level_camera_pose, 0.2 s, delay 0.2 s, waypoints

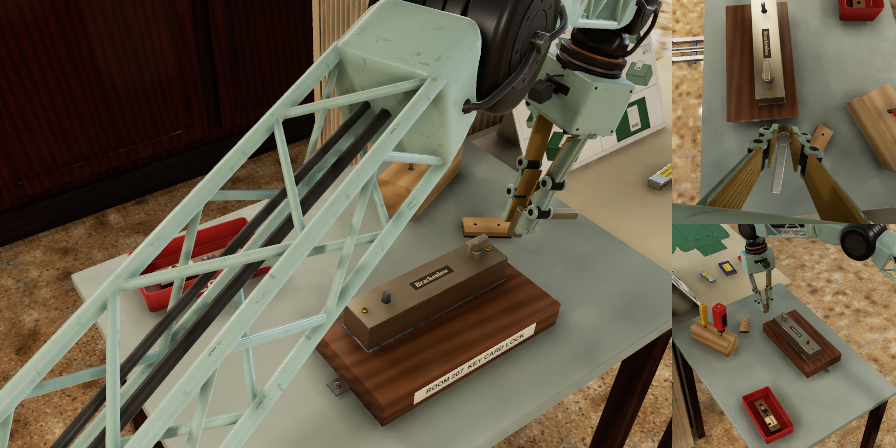R 285 673 856, -24 96 -13, -37 4 93, 22. Base. Camera 778, 0 63 78, 100 0 0
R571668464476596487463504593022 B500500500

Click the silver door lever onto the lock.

R564652459480598493496506600000
